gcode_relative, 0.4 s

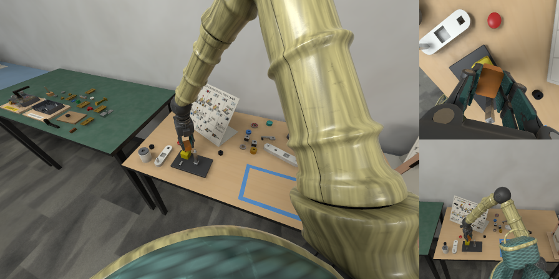R 697 -63 109, 0 0 -100, 9 -100 0, 35. Base. Head -16 45. Camera 129 -23 698, 68 -19 -71, -27 -96 0

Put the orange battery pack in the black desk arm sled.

G91 G1 X-33.7 Y30.6 Z0.1 A0.5 B0.3 C-27.6 S26.4
